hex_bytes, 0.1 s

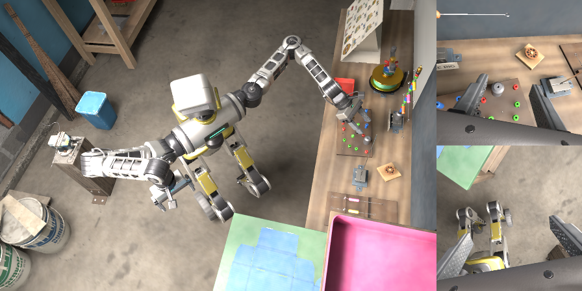R -339 1034 452, 0 100 0, -83 0 -56, 110. L 382 1237 804, 59 67 -46, -61 0 -79, 60. Base. Camera 1388, -16 84 52, 98 19 0

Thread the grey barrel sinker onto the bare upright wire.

8008008008008008000007F27F78118387D77CB73F800800800
